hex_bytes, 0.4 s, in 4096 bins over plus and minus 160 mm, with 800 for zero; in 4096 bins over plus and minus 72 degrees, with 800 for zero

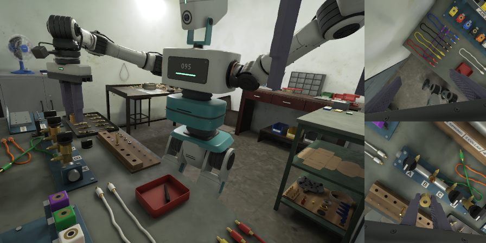R -331 205 574, 1 100 1, -93 0 36, 27. L 207 20 278, 0 100 0, -100 0 0, 128. Base. Camera 1195, 2 32 95, 100 -8 0

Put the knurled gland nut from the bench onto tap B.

A0D8BE8128008066E5FFF800800800800800800000800800800
